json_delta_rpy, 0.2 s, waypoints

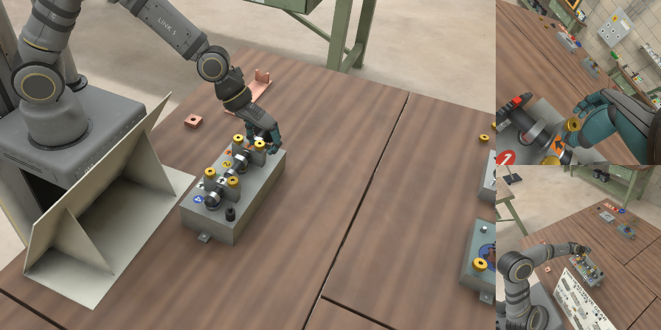R 527 160 980, 0 2 -100, 100 0 0, 37, tips 13 15 105, 18 64 106, 3 64 106. Base. Camera 836 -501 1635, -33 63 -70, 88 47 0

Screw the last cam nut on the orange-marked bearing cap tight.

{"arm": {"position": {"x": 15.7, "y": 12.5, "z": -0.2}, "rotation": {"roll": -0.8, "pitch": 0.2, "yaw": 0.0}, "grip": 0.32, "thumb": {"thumb_x": -0.1, "thumb_y": 0.1, "thumb_z": 0.0}, "index": {"index_x": 0.0, "index_y": 0.1, "index_z": 0.0}, "middle": {"middle_x": 0.0, "middle_y": 0.1, "middle_z": 0.0}}, "base": {"forward": -0.1, "left": -0.1, "turn_left": 0.0}}
